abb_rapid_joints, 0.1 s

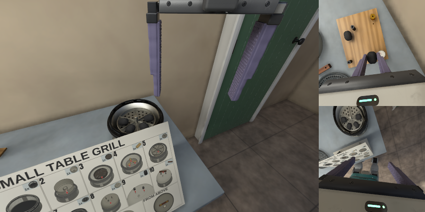R joints 138 16 -99 86 -45 98 -110, 371 -36 418, 0 0 -100, 0 -100 0, 128. L joints 74 82 -83 56 77 -77 75, 356 768 92, -4 28 -96, 99 15 0, 37. Torso joints 333. Base. Camera 155 9 553, 77 8 -63, 10 -99 0
T_ROB_R: MoveAbsJ [137.6,16.0,-98.8,86.2,-44.8,98.4,-110.1], vmax, fine, tool0;
T_ROB_R: g_MoveTo 128.0;
T_ROB_L: MoveAbsJ [74.2,82.4,-83.2,56.5,77.1,-76.6,75.2], vmax, fine, tool0;
T_ROB_L: g_MoveTo 37.4;
Set_torso [333.0];
Set_base [0.0,0.0,0.0];

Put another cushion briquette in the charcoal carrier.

T_ROB_R: MoveAbsJ [137.6,16.1,-98.8,86.2,-44.8,98.3,-110.1], vmax, fine, tool0;
T_ROB_L: MoveAbsJ [74.8,83.4,-81.4,69.0,74.9,-80.4,81.1], vmax, fine, tool0;
T_ROB_L: g_MoveTo 29.7;
Set_base [-0.1,0.0,0.0];
